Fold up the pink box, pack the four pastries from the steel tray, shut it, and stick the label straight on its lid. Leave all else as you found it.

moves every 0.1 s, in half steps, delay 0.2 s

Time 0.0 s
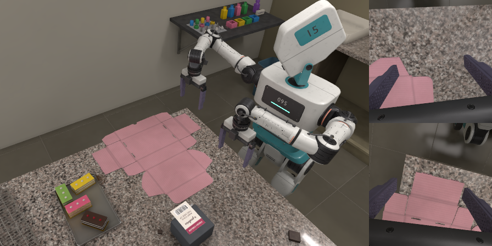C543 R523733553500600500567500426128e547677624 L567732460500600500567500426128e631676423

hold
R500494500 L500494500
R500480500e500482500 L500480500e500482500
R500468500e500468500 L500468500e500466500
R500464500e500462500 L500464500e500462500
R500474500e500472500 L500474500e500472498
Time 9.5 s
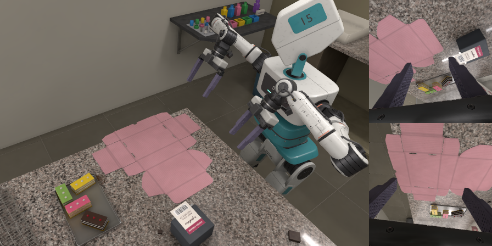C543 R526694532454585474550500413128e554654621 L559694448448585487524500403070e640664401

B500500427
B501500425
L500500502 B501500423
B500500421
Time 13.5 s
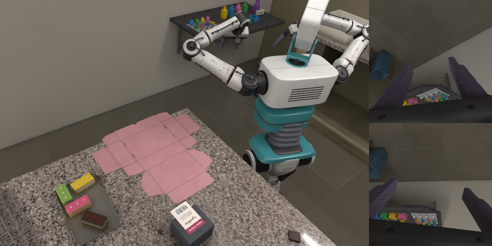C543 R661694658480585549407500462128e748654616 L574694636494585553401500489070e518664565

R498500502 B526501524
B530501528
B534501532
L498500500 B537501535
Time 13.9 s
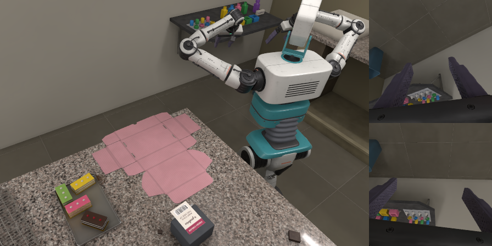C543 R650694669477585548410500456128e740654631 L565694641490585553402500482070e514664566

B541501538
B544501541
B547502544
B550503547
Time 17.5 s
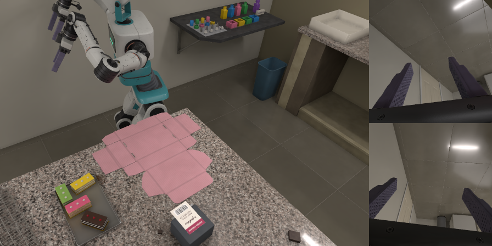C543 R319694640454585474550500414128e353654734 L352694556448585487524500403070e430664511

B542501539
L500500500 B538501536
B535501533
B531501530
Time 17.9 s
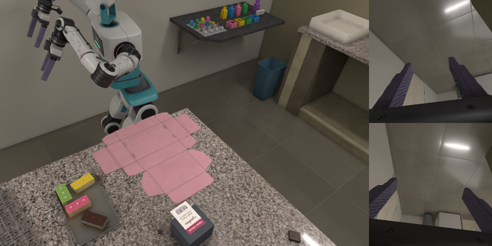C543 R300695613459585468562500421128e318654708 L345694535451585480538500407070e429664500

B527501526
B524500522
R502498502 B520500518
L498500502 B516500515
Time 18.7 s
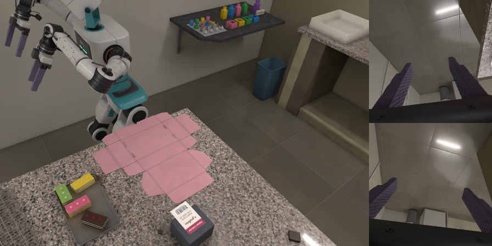C543 R288694590463585463570500429128e295654686 L342694518453585474548500412070e429664492

L502498502500502500500 B500500507
B501500514
R500500498500502500500 B503500521
R500500498 L502500498 B504500528
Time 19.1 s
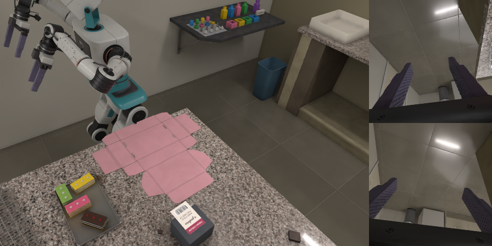C543 R289694587463585462572500431128e293654683 L344694516454585474550500413070e431664492

R500500498500500500500 B505500534
B505500539
B505500545
L500500500500498500500 B506501551
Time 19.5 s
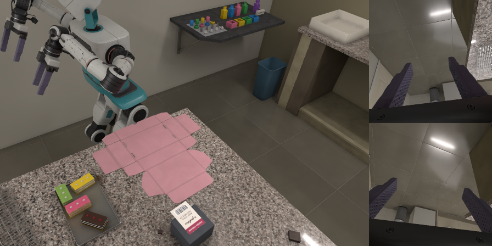C543 R291694574467585459578500438128e285654669 L354694509457585469558500419070e443664494

R500500498 B507501556
B508500560
B508500565
L502500500 B508501569
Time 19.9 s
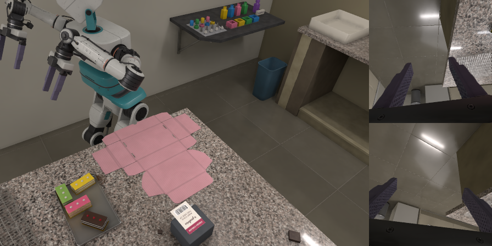C543 R298694556474585454587500450128e279654653 L369694501462585463570500428070e457664498

B509501572
B509500575
R500500500 B509500578
B510501581
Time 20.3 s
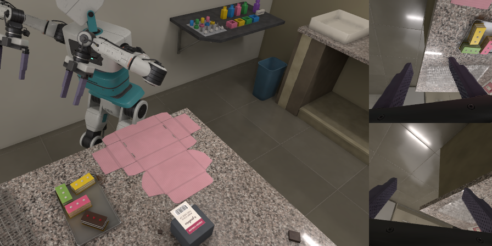C543 R314694528485585449596500473128e272654614 L397694492472585455585500448070e485664513

B510501582
B510501583
L500500500 B510501583
B510501583
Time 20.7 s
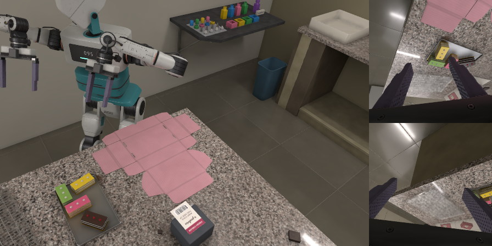C543 R334694507497585448600500494128e273654587 L422694490483585450595500468070e501664527

B510501582
B510500581
B510500580
B509501578
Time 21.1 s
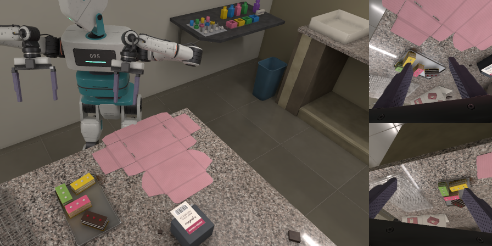C543 R362694490510585448598500520128e284654551 L452694495496585447600500492070e519665551

B509501575
B509501572
B508500568
B508500564
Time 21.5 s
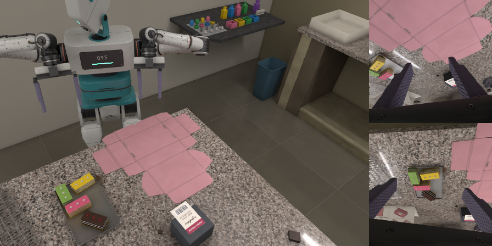C543 R392694480522585452591500542128e301654521 L478694507509585447599500516070e530665577

B507500559
B507501554
B506501549
L498500500 B505500544
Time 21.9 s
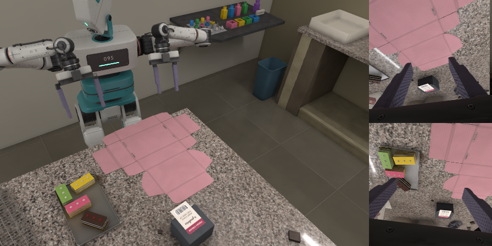C543 R416694477531585457581500559128e320654499 L496694520518585450594500535070e534665600

R498500500 L498500498 B504500538
B504500532
B504500526
B503500519
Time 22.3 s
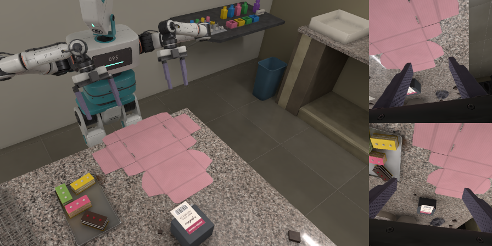C543 R434694479537585462572500570128e339654485 L507694532525585453588500548070e533664619

R498500500 B501500513
L498500500
hold
hold
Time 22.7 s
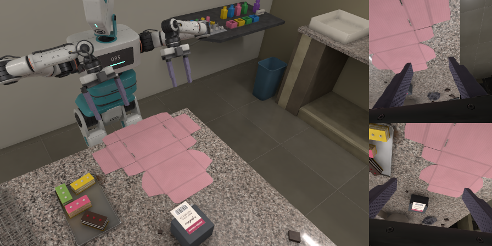C543 R440694479538585464569500573128e344654482 L510694536527585454586500551070e533664623

hold
R500500500
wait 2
R514536482509502507489 L513536477509498507500
R529570463520506515478 L524570457518496516500
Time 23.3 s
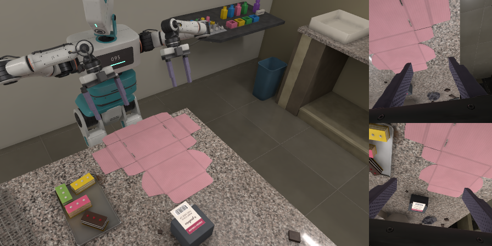C543 R439694480538585464569500573128e344654482 L510694536527585454586500551070e533664623

R534586452524508517500 L531586446522496519500
R532584454522506515481 L529582449520496519500
R532580458520506515500e554522485 L526580453520496517500
R534580458520508515489e562522488 L527580449520496517500
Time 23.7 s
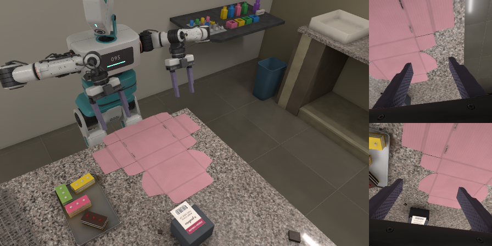C543 R445709472528593475572497569097e354659478 L515709527518593467584503554070e533670612

R534582456522508515500e566530488 L529582447520494519500
R532582458522506515491 L529580449518494518500
R529582461519506513500 L524582455518496516500
R527586465517506512495 L522586458516496514500
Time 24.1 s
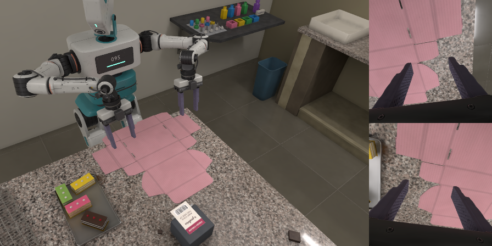C543 R451725463517598489576495565084e365664476 L520725517507598481582505557070e532675601

R522590473513504510500 L519590466511496509500e478534449
R515590480509502505500 L513590476507498507500e482536465
R508574489504502503500 L508576487504500503500e489532478
R503556494 L503558494
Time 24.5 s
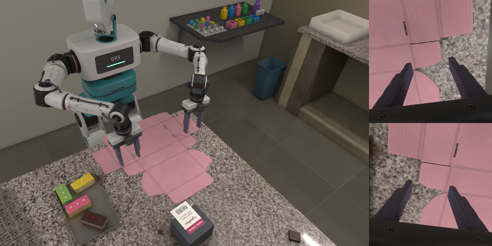C543 R457744456506600502579493561070e380674475 L525744508496600494579507560070e526683587

R502528498 L502528498
L500508498
L500500500
hold
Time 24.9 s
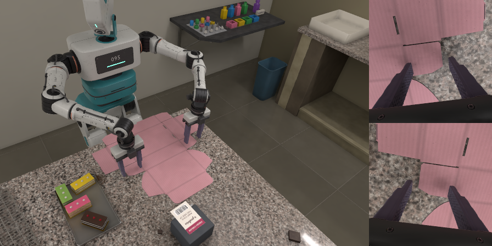C543 R458757454505600504579493561070e384680475 L526756506495600496579507560070e525689584

R500500500 L500500500
R498504500 L500504500
R498510500 L500508500
R500512500 L500512500
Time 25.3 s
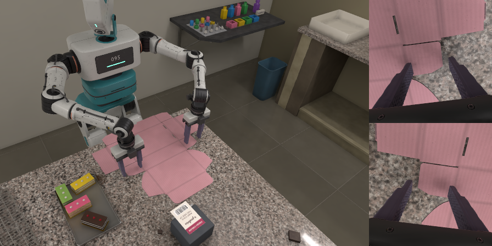C543 R458756454505600504579493561070e384680475 L526757506495600496579507560070e525689584

R500512500 L502512498
R500510500 L502510498
R500510500 L500508500
R500510500 L498510500
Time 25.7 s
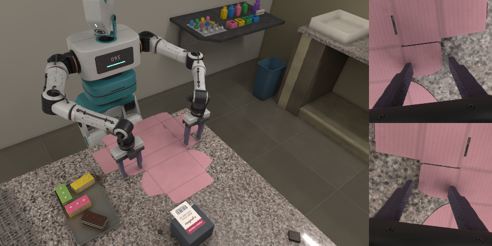C543 R458759454505600504579493561070e384682475 L526759506495600496579507560070e525690584

R500510500 L500510500
R500514500 L500514500
R500502500 L500502500
hold
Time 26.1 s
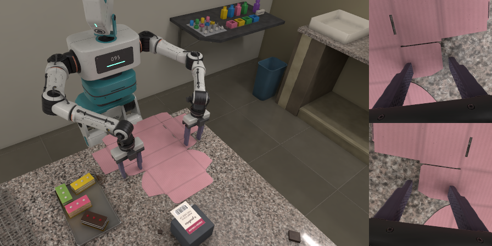C543 R458760454505600504579493561070e384682475 L526760506495600496579507560070e525690584

hold
hold
hold
hold
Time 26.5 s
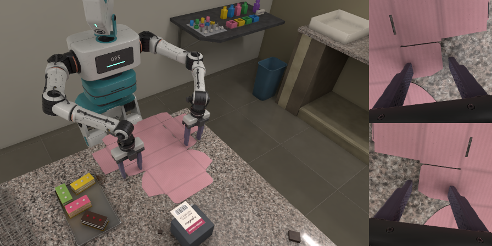C543 R458760454505600504579494561070e384682475 L526760506495600496579506560070e525691584

R504504503 L493502493500500502500
R507504507502502498500 L485504488
R513506512 L485508488502502498500
R516506514 L491512493505502495500
R520506517 L493510493
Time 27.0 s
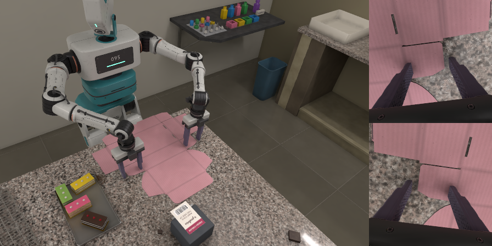C543 R458760455505600504580494560071e384682475 L525760505495600496579506561071e524691583

R520506515 L497510496502500500500
R517504512
R515502512
R515490512
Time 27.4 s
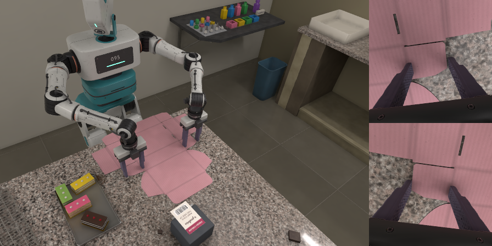C543 R460760456504600503580495560072e386683475 L524760505498600499580503561069e522690580

R516476514
R520466515
R522466517
R526470519
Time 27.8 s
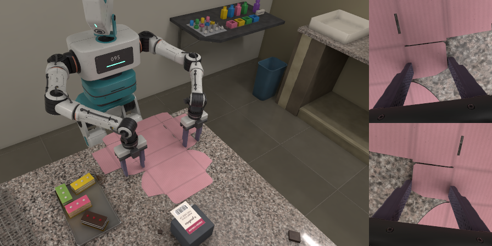C543 R461757457504600503580495560072e387681476 L524760505498600499579503561068e522690580

R527472522
R531474524503498496507
R529480522505498495490
R509492507512498485500e477502491
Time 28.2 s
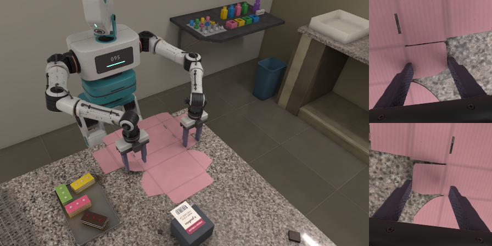C543 R463750458504600503580495559073e388678476 L524760505498600499579503561068e522690580

R487500490519498476500e438510480
R471504476520500472477
R465504473517500476479
R473522478514500484500
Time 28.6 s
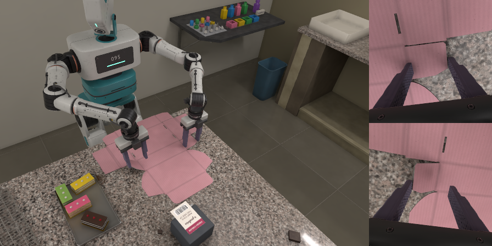C543 R463747459511599509579486560066e384678475 L524760505498600498579503561069e522690580

R480538483509500491500 L496510499
R487550488
R495550495500500498500
R509530505
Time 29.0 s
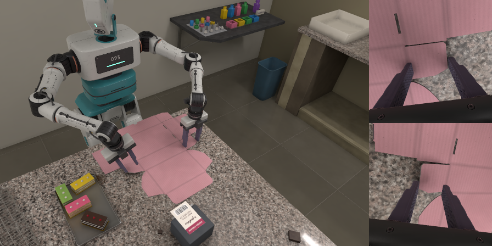C543 R457753454524595519576469557045e372685472 L524760505497600498579503561069e522690581

R521504513500500500495
R520480515
R513462510500500500485
R513456510e508476501
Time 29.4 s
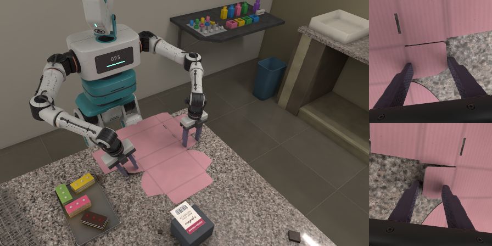C543 R458758455525595519576469557045e373687472 L524760504497600498579503561069e522690580

R520464515502500500491e514476504
R524488515
R526514518500500500493
R528530520
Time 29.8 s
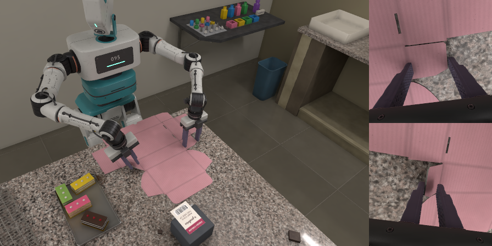C543 R461749457525595519576469557023e375683473 L524760504497600498579503561069e522690580

R526534519502498500496
R513528510511496509500 L498506500497502504500
R501538504522492517500 L496502499495502507500
R500524500517492512500 L502502498
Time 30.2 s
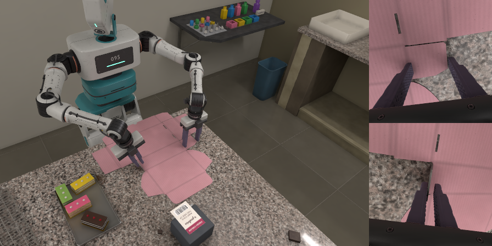C543 R466752461525595519576469557013e380684474 L524760504498600498579503561069e522690580

hold
R500498500500500500500
R500500498500502500487
hold
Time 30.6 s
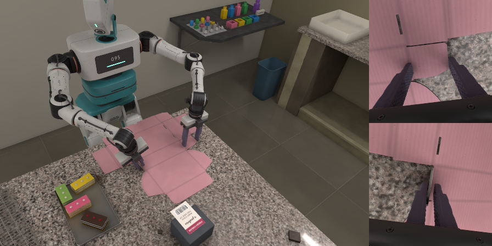C543 R467757462516594530576469557013e390688476 L524760505494600496580507560070e523691582

hold
hold
hold
hold
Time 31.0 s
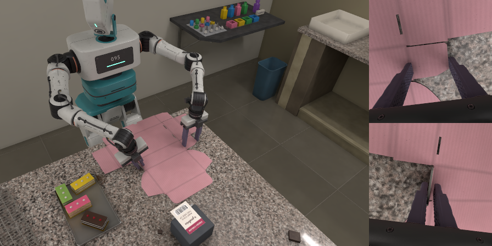C543 R467757462516594530576469557003e389688476 L524760505495600496580507560070e523691582

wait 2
L499504496
L495504493
L491504491
L487504488
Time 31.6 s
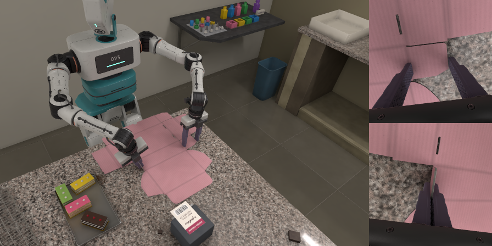C543 R467756462516594530576469557002e389688476 L523760504495600497579506560071e523691582

hold
L489502492497502504500
R504500503 L489490492
L489476492
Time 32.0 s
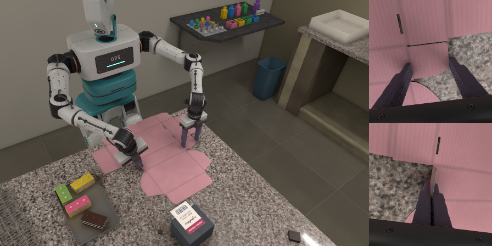C543 R466757461516594530576469557002e389688476 L523760504496600497579505561072e522691581

L487466490
L485464488
L482466486
L478470483
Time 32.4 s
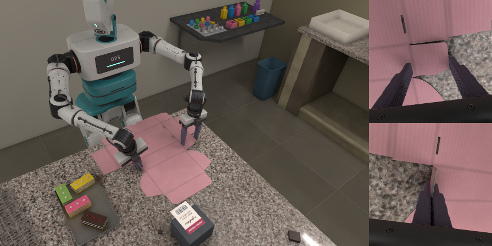C543 R466757461515594529577470557002e389688476 L522755503495600497580506560072e522689580

L474472481
L476476483495500505487
R507498505503498496500 L494488497490500513500
Re500502500 L516496514483500520477e534508551
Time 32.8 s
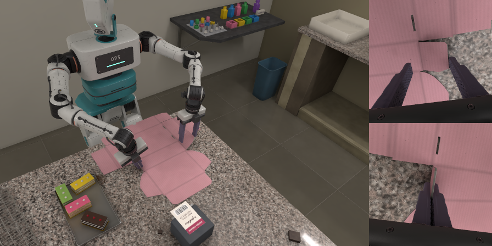C543 R466757461515594529577470557002e389687476 L519748501495600497579506560072e521686578

L533500524481500524500
L539502529483500522475
L529520522488500517500
L520538517492500511500
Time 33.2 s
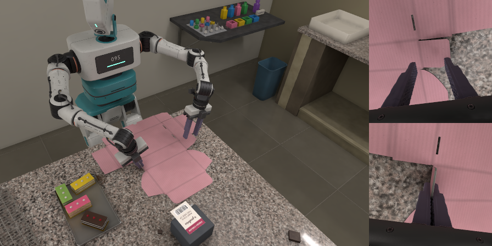C543 R467756462516594530576468557002e389688476 L523747504482597486578523559045e526687586

R500502500 L513548510
L506550503
L491530493500500500500
L480504485500500500495
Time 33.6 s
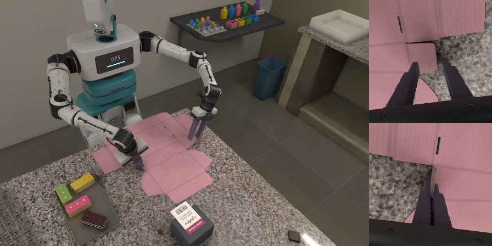C543 R467756462516594530576468557002e389688476 L527757507475595481576531557045e529695593

L478478483
L487460488500500500485
L485454490
L481464487500500500492e496480487
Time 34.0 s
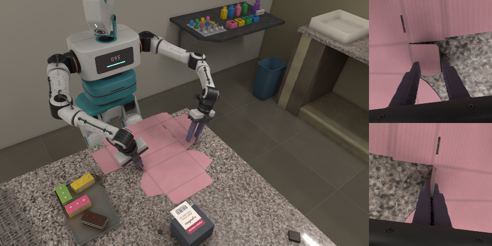C543 R466757461516594530576469557002e389688476 L525755505475595482576531558032e528694591

L478486483e494486485
L474512481500500500493
L475528479
R500498500 L475532479502500502497
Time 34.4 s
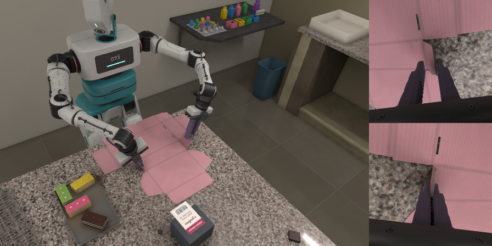C543 R467757462516594530576469557002e390688476 L520750502475595482576531558016e527690589

L487528492511504509500
L497520504520508515500
L501510504515506512500
hold
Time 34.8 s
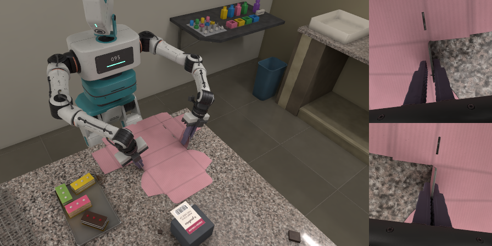C543 R467756462516594530576469557002e389688476 L516756499469594490575531558013e521693579

hold
L500500500500500500487
hold
L500500500
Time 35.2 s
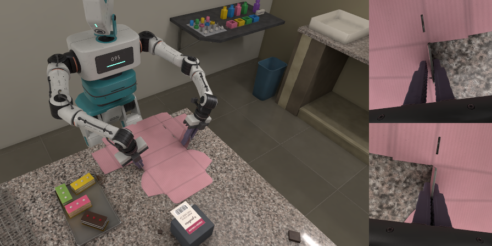C543 R467756462516594530576469557002e389688476 L516757499466594493575532558013e519694577

hold
hold
hold
hold
